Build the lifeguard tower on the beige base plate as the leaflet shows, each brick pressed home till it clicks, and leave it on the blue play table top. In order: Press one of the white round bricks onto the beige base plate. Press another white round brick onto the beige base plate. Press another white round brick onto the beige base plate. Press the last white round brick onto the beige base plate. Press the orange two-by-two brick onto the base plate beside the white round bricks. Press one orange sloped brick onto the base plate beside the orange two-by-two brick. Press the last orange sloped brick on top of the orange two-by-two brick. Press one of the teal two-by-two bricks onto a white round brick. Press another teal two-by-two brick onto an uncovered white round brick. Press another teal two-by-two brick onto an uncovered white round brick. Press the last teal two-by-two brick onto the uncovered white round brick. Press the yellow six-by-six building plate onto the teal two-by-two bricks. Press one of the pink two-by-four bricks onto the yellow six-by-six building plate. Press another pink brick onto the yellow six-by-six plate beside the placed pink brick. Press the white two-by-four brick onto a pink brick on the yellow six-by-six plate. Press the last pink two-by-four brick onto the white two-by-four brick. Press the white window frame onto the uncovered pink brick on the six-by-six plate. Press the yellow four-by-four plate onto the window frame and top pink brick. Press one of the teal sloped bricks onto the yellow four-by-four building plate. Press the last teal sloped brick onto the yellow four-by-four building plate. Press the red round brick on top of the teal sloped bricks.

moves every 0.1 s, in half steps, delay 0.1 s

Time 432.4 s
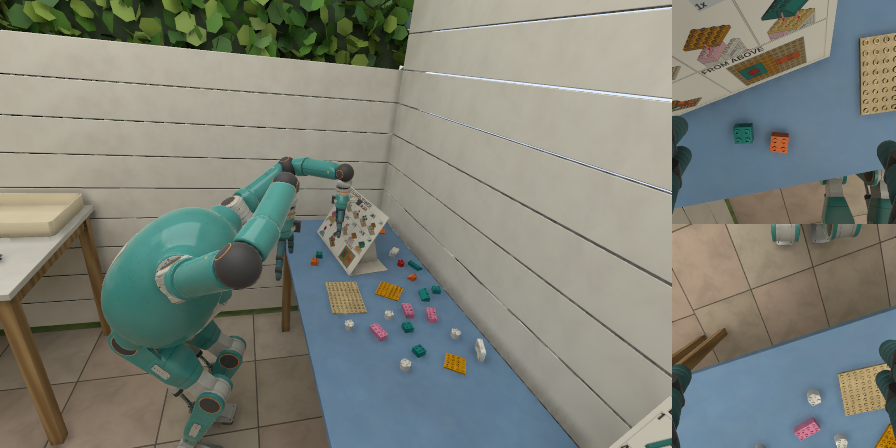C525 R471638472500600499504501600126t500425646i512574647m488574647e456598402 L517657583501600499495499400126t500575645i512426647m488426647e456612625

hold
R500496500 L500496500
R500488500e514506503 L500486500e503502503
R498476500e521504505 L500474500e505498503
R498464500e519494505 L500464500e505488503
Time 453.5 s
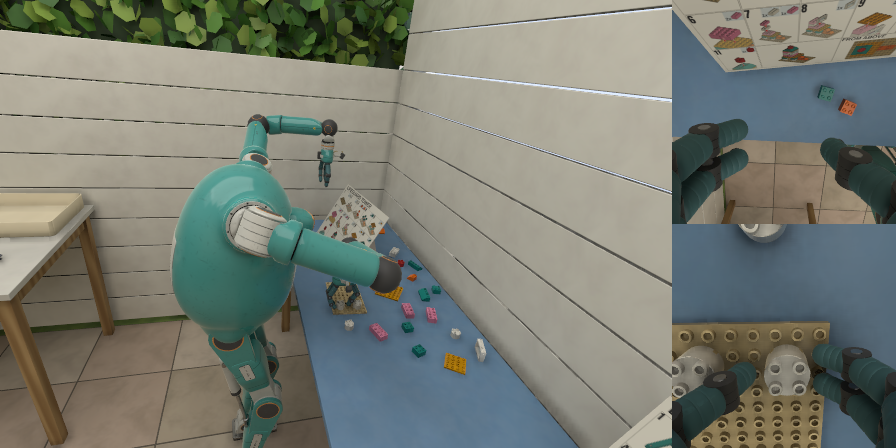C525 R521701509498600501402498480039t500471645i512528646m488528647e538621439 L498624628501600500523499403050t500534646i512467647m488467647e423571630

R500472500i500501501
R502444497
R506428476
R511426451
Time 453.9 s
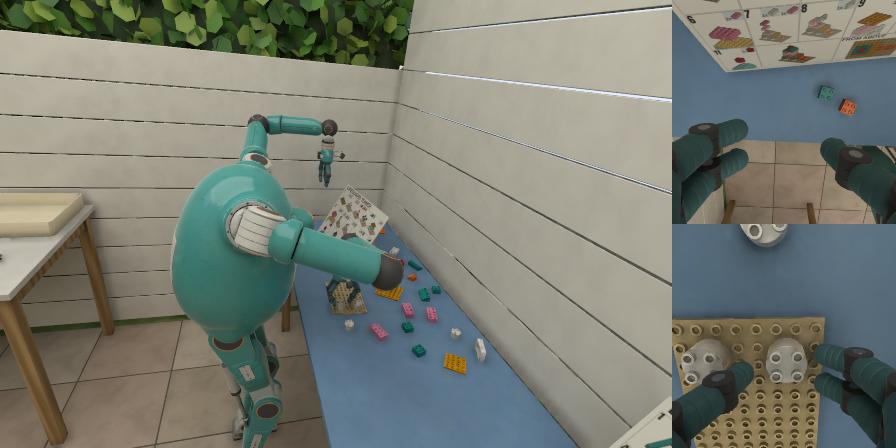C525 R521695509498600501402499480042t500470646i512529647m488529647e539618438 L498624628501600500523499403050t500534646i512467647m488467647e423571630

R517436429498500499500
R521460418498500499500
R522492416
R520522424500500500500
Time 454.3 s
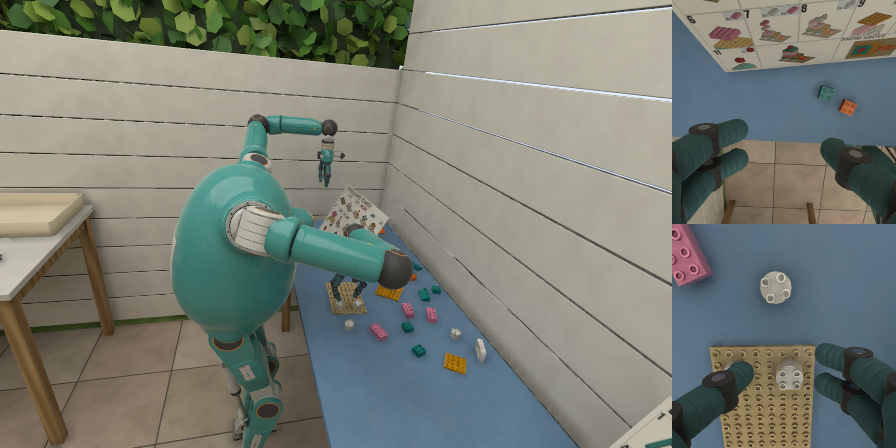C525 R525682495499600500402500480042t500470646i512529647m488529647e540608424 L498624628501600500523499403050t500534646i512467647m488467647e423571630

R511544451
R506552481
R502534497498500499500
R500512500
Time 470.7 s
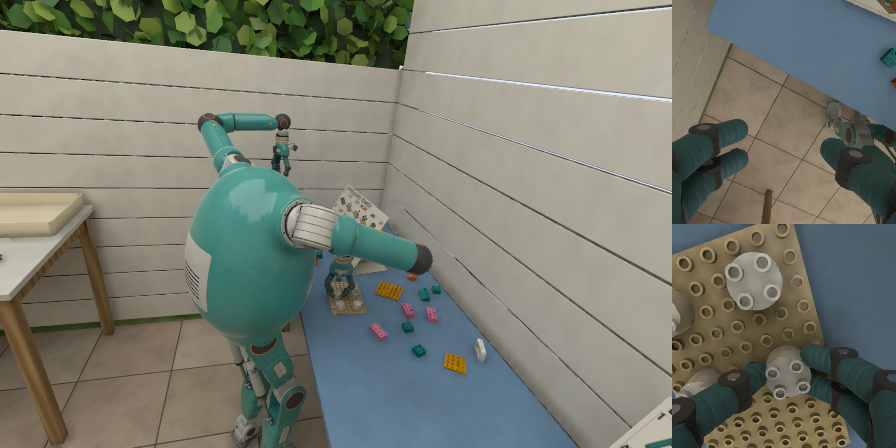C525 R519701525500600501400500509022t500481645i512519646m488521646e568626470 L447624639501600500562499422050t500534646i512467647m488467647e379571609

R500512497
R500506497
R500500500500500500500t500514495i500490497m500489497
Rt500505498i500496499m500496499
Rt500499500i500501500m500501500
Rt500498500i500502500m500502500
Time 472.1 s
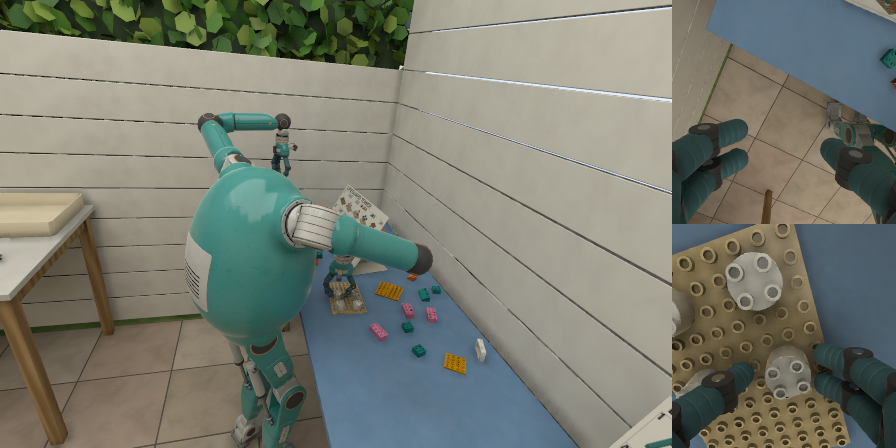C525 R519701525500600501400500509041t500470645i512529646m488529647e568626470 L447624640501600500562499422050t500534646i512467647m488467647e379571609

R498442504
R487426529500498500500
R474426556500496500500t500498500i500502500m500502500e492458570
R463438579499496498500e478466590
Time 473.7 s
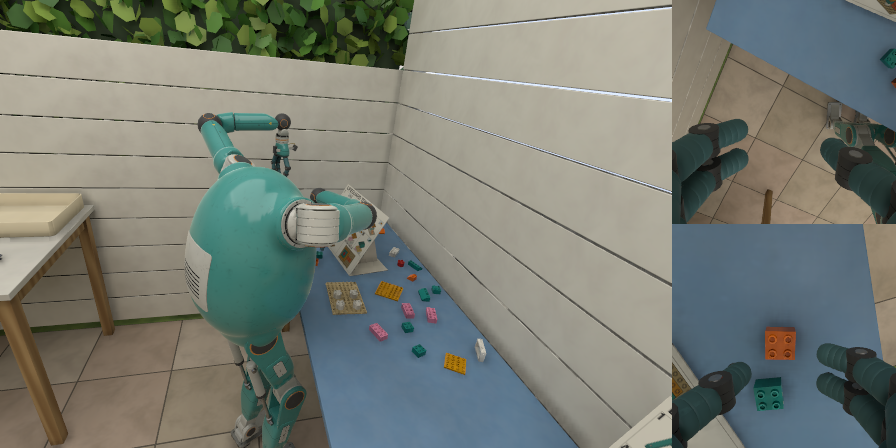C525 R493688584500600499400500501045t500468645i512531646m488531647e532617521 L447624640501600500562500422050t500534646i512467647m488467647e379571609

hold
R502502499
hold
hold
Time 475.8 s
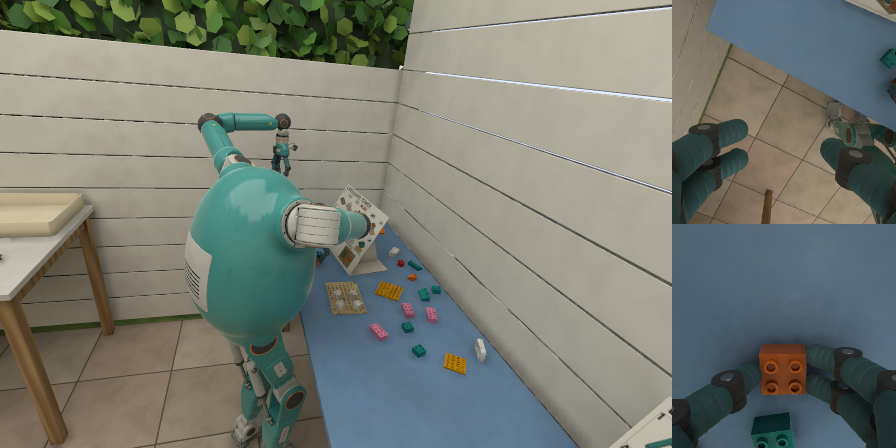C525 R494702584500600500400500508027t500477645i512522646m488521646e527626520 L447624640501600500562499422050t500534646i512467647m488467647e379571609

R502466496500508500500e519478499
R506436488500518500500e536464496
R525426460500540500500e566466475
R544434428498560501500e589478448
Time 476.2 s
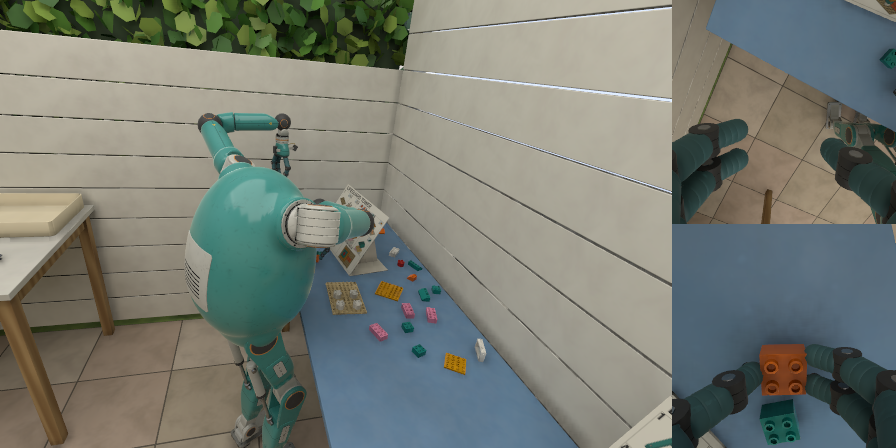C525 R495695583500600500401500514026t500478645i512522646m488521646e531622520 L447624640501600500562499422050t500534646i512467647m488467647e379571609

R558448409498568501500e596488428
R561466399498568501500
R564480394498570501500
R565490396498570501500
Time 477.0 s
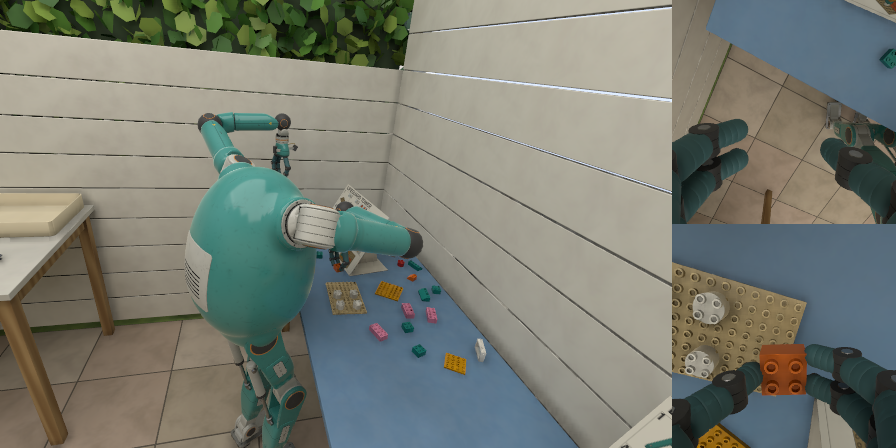C525 R519684543500600501458499591026t500478645i512522646m488521646e565622483 L447624639501600500562499422050t500534646i512467647m488467647e379571609

R523558464497534500500
R506554488498514501500
R502534499500504500500
hold
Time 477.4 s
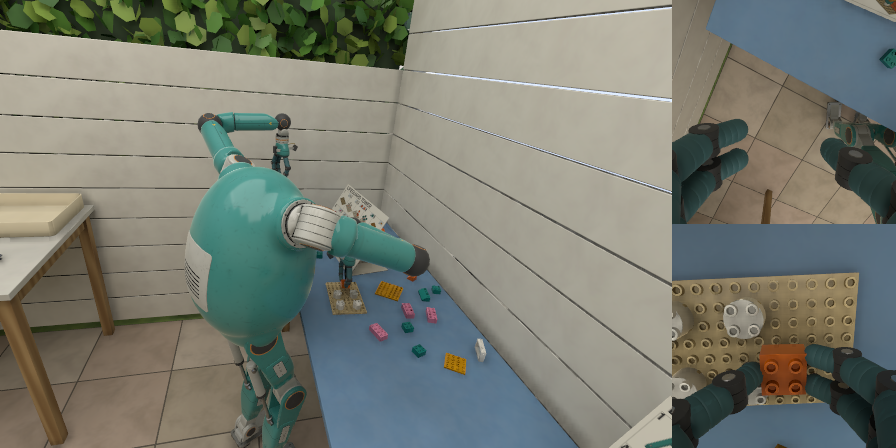C525 R525695534500600500484500599026t500478645i512522646m488521646e566629472 L447624639501600500562499422050t500534646i512467647m488467647e379571609

hold
hold
R498508501500496500500t500519493i500486495m500484495
R497516502500494500500t500521492i500484495m500482494
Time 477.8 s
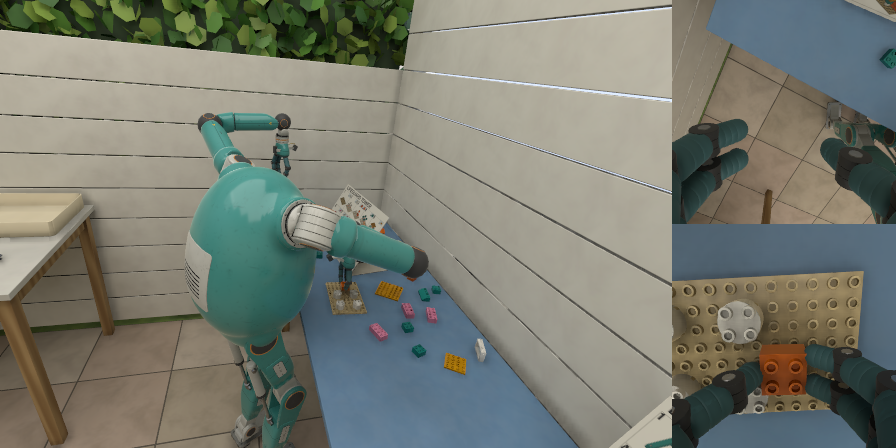C525 R525696534500600500484500599026t500478645i512522646m488521646e566630472 L447624639501600500562499422050t500534646i512467647m488467647e379571609

R496516501501494502500t500522491i500483494
R498510501
R500510500
R500510500
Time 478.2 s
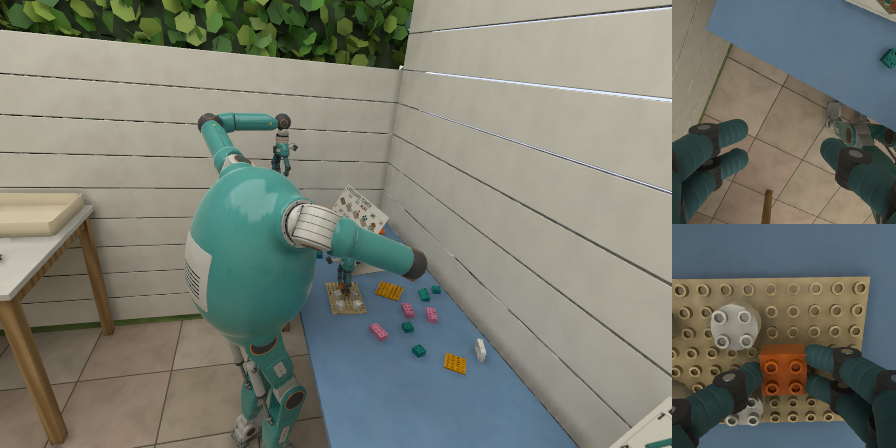C525 R525699534499600501480499598026t500478645i512521646m488520646e565631472 L447624639501600500562499422050t500534646i512467647m488467647e379571609

R499512498
R500516497
R500520497
R500520497
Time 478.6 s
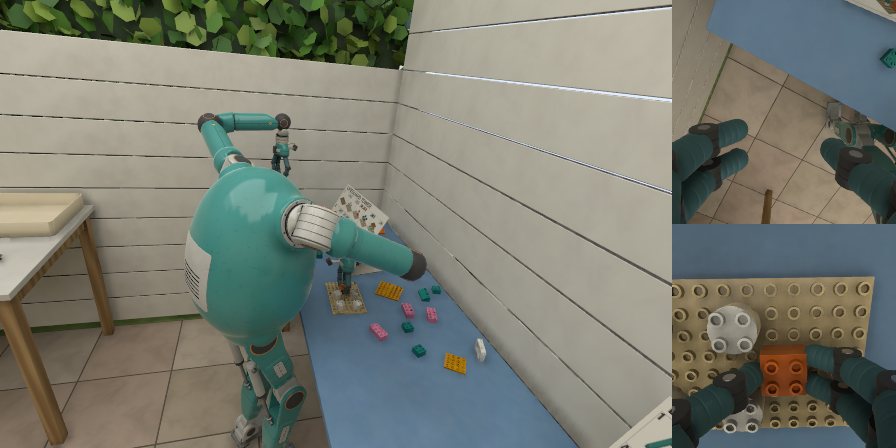C525 R525701534499600501480499598025t500478644i512521646m488520646e565632471 L447624639501600500562499422050t500534646i512467647m488467647e379571609

R500518497
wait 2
R500508497500500500500
R500502500t500517494i500488496m500486496
R500500500t500506498i500495499m500495499
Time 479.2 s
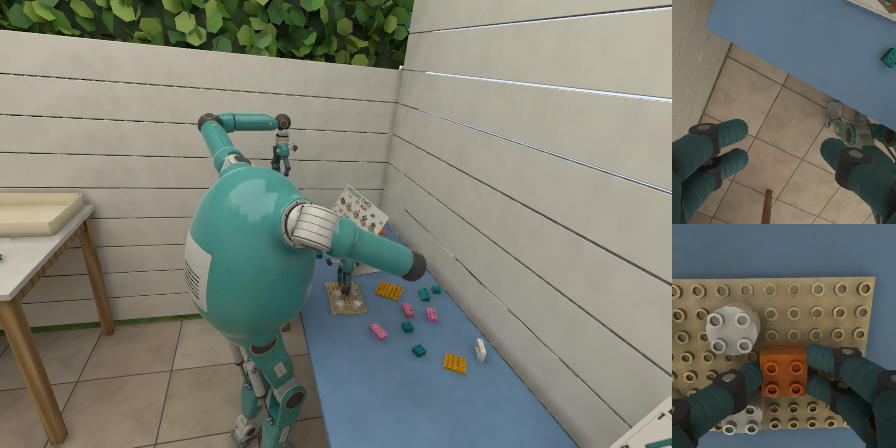C525 R525701534499600502480498598025t500478644i512521646m488520646e565632471 L447624640501600500562499422050t500534646i512467647m488467647e379571610

Rt500499500i500501500m500501500
Rt500498500i500502500m500502500
Rt500497500i500503500m500503500
Rt500496500i500504500m500504500
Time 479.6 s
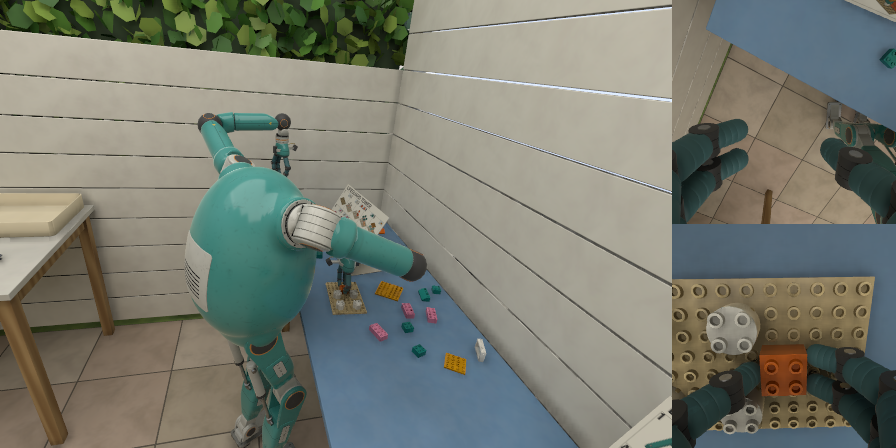C525 R525701534499600501480498598030t500476645i512524646m488523647e565632471 L447624639501600500562499422050t500534646i512467647m488467647e379571609

Rt500493500i500506500m500507500
Rt500495501
hold
Rm500502500
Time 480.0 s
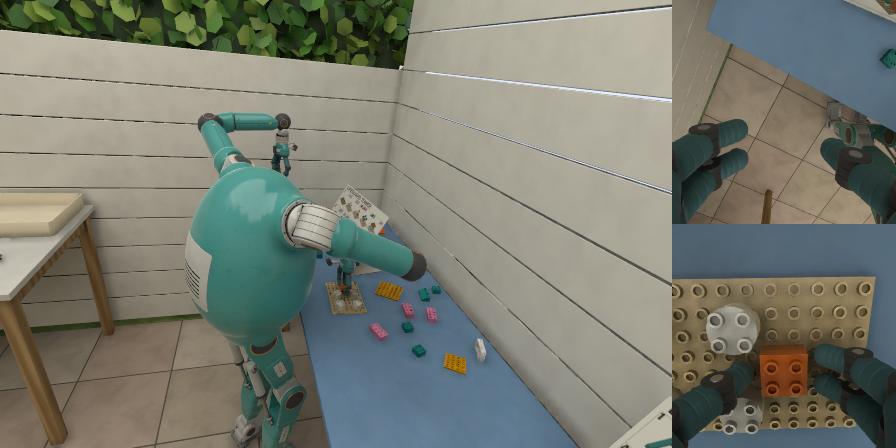C525 R525701534499600501480499598042t500469645i512529646m488529647e565632471 L447624640501600500562499422050t500534646i512467647m488467647e379571609

R500496500i500501501
R500470500500502500500e510478503
R507442500500506500500
R537430503500518500500
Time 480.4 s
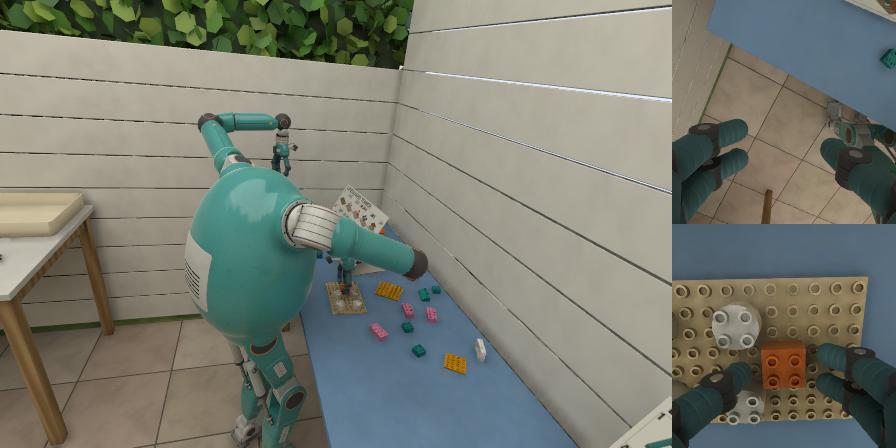C525 R525697534500600502481498598044t500469646i512531647m488530647e566631472 L447624640501600500562499422050t500534646i512467647m488467647e379571609

R569438507498532501500t500499500
R593454509498538501500
R604472511498540501500
R610488512500540500500
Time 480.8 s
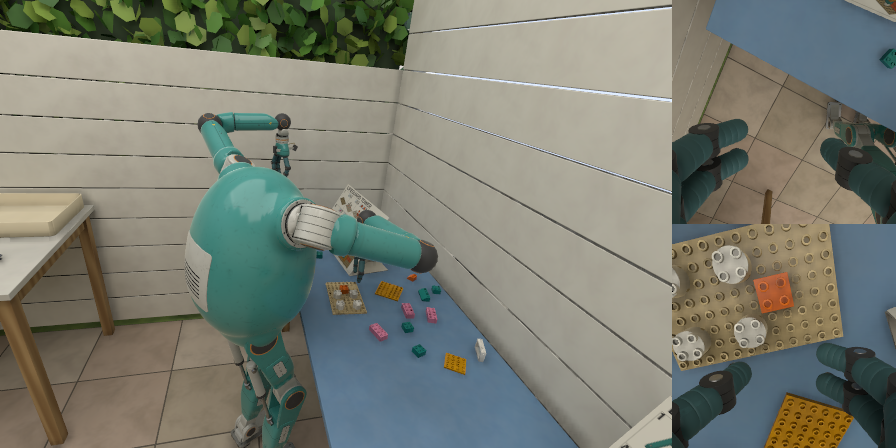C525 R540685536499600501504499600045t500468646i512531647m488530647e570622468 L447624640501600500562499422050t500534646i512467647m488467647e379571609

R610498512500538500500
R613506510499538498500
R610512509499538498500
R610514512500540500500
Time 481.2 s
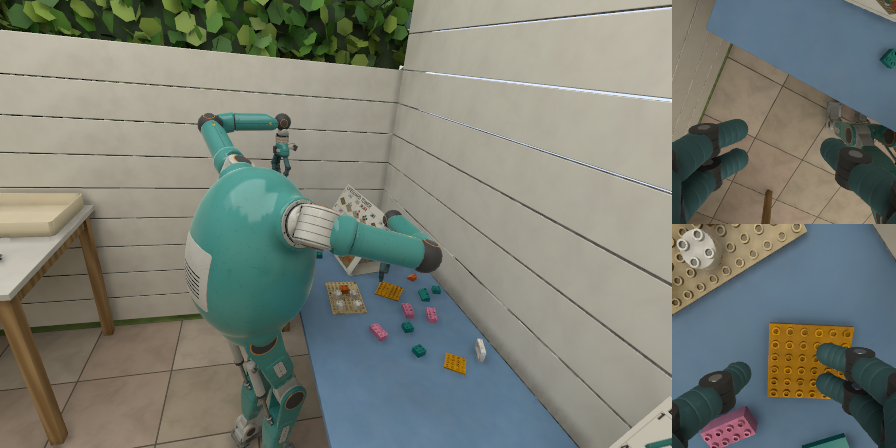C525 R564685538500600500533500594045t500468646i512531647m488530647e571620464 L447624639501600500562499422050t500534646i512467647m488467647e379571609

R607518512500538500500
R599520510499536498500
R590520509500532497500
R575518508500522497500
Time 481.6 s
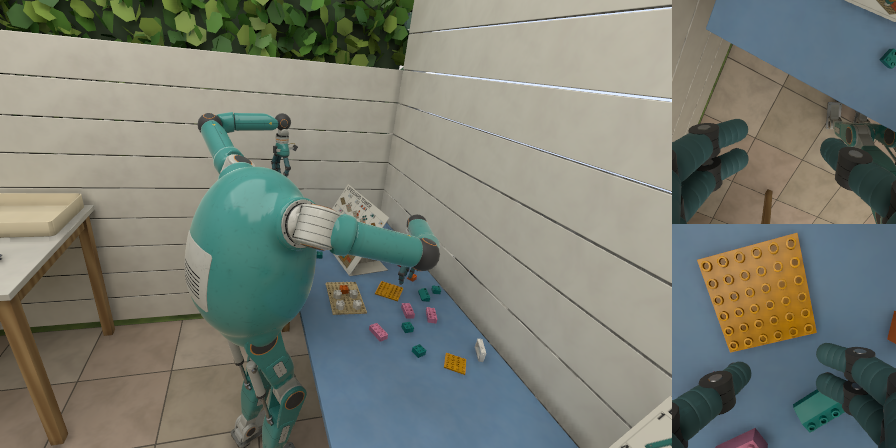C525 R586689540499600500558501582045t500468646i512531647m488530647e570620467 L447624640501600500562500422050t500534646i512467647m488467647e379571609

R556516506500510497500
R532510504500504497500
R511504502
hold
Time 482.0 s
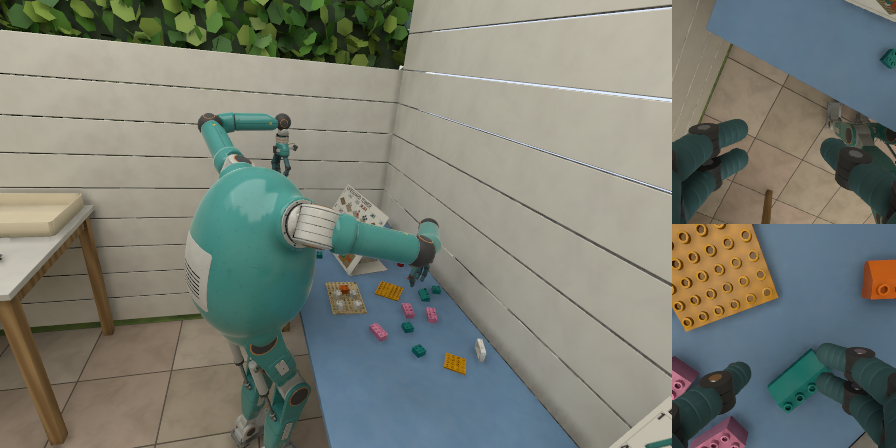C525 R596691541500600500564500577045t500468646i512531647m488530647e569621473 L447624640501600500562500422050t500534646i512467647m488467647e379571609

R500500500500500500500
hold
hold
B501501500
B506505500
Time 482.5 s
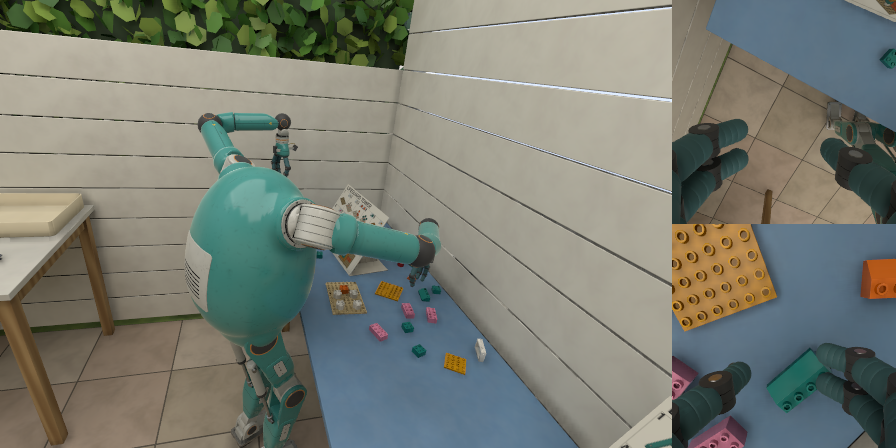C525 R596691541500600500564500577045t500468646i512531647m488530647e569621473 L447624640501600500562499422050t500534646i512467647m488467647e379571609

B515512500
B525521500
R500504507 B531527500
B534529501
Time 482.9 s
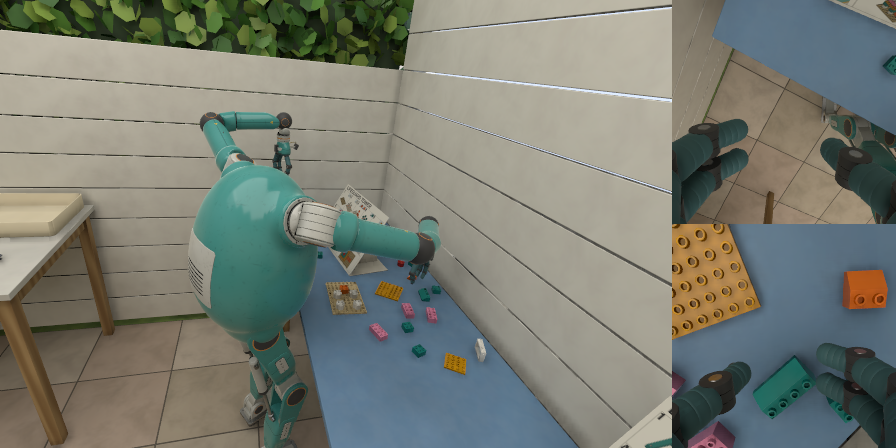C525 R598691548500600501564499577045t500468646i512531647m488530647e570621480 L449623646501600500562500422050t500534646i512467647m488467647e380571617

B531526501
B525520500
B515513500
hold
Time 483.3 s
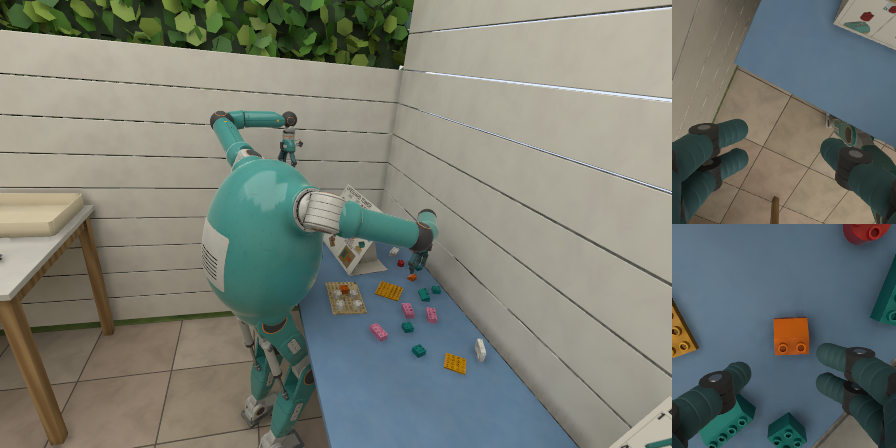C525 R601691566500600500564500577045t500468646i512531647m488530647e574621497 L452624664501600500562499422050t500534646i512467647m488467647e383571633

hold
hold
hold
hold
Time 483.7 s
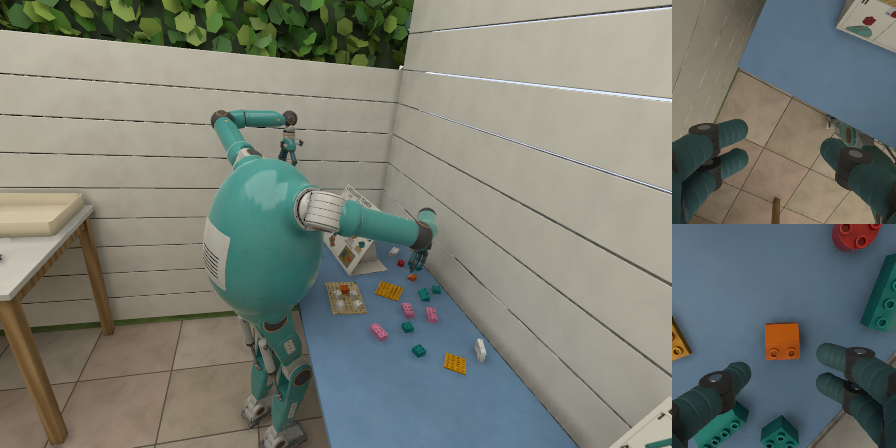C525 R601691567500600500564500577045t500468646i512531647m488530647e574621499 L452624665501600500562500422050t500534646i512467647m488467647e384571635

hold
hold
hold
hold
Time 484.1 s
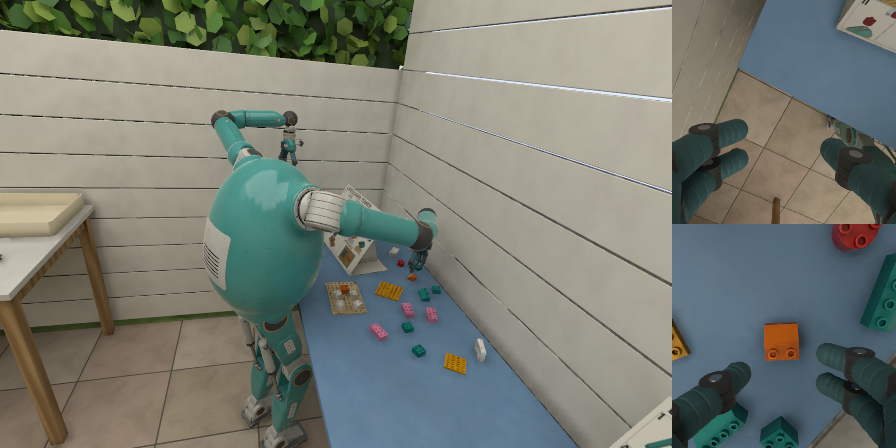C525 R601691567500600500564500577045t500468646i512531647m488530647e574621499 L452624665501600500562499422050t500534646i512467647m488467647e384571635

hold
R498526501
R497550500500502500500
R496558498
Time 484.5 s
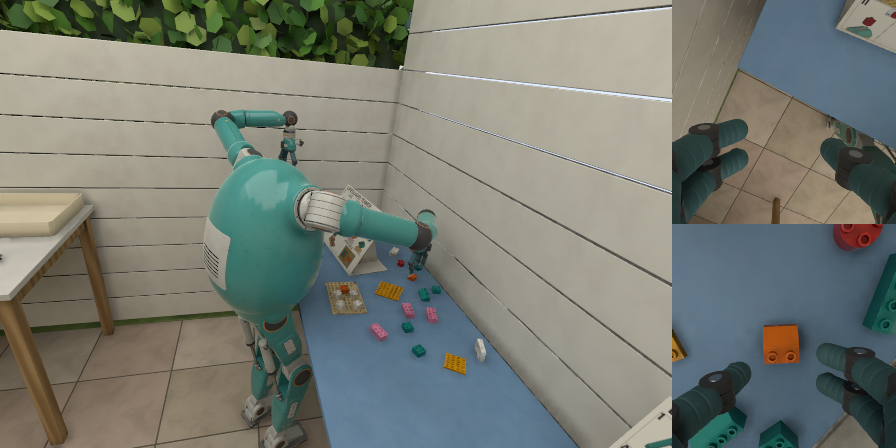C525 R601695567500600500564500577045t500468646i512531647m488530647e574622499 L452624665501600500562499422050t500534646i512467647m488467647e384571635

R500544500t500504500i500495500m500496500
R500524500t500505500i500494500m500495500
Rt500505500i500494500m500495500
Rt500505500i500494500m500495500
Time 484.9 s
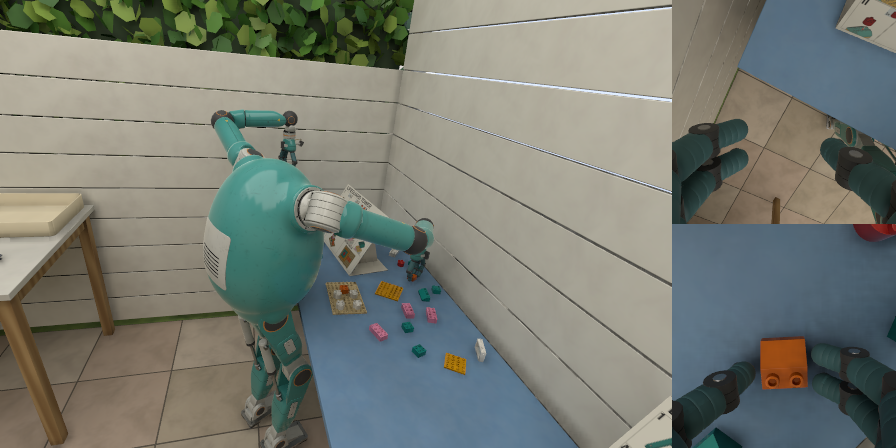C525 R601703567500600500564500576037t500472646i512526647m488527647e572626501 L452624665501600500562499422050t500534646i512467647m488467647e384571635

R500500500t500505500i500494500m500495500
Rt500505500i500494500m500495500
Rt500501500i500499500m500495500
Rt500504499i500496499m500498499
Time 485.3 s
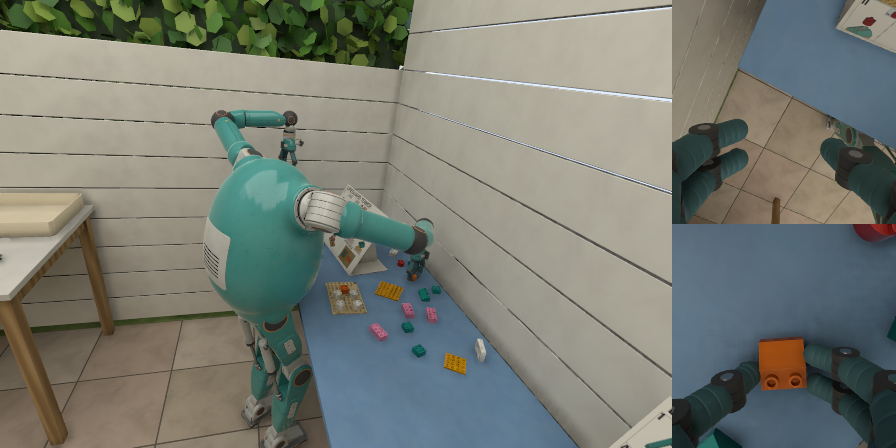C525 R601702567500600500564500576029t500476646i512521647m488522647e572626501 L452624665501600500562499422050t500534646i512467647m488467647e384571635

Rt500511497i500491497m500493498
Rt500517494i500487495m500489496
R500496500t500518493i500486495m500487496
R500472500t500518493i500485495m500486496
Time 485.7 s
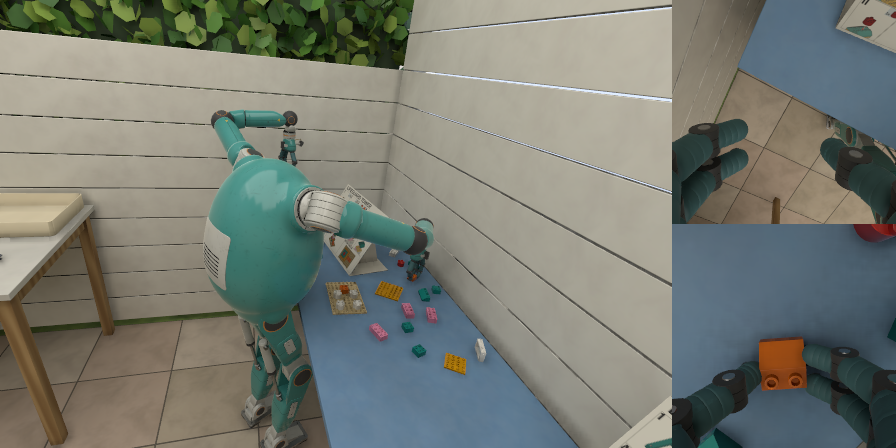C525 R601703567500600500564500576026t500477645i512521647m488521646e572626501 L452624665501600500562499422050t500534646i512467647m488467647e384571635

R498446501
R487434502500498500500
R471436501498496501500
R464446501500496500500
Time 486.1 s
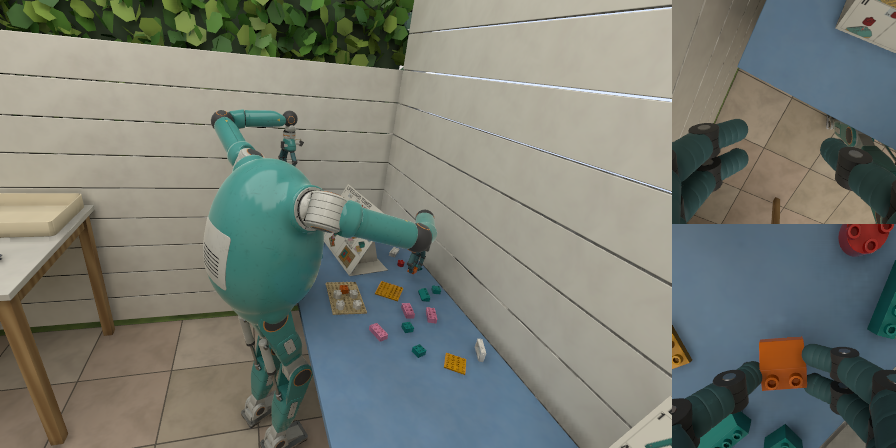C525 R599692567500600500564500577026t500478645i512520647m488521647e574623498 L452624665501600500562499422050t500534646i512467647m488467647e384571635

R465462503500496500500
R476482500
hold
hold
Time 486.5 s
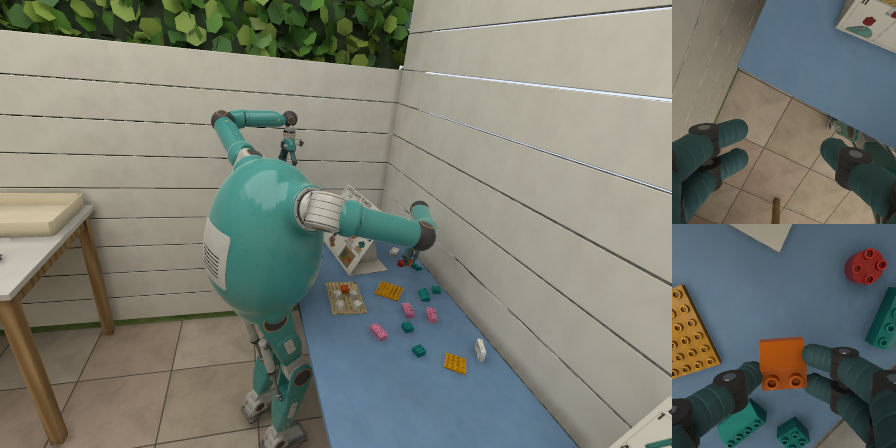C525 R593684568501600500562500579026t500478645i512520647m488521647e575619495 L452624665501600500562499422050t500534646i512467647m488467647e384571635

hold
hold
B500502495
B500507485
B500512474
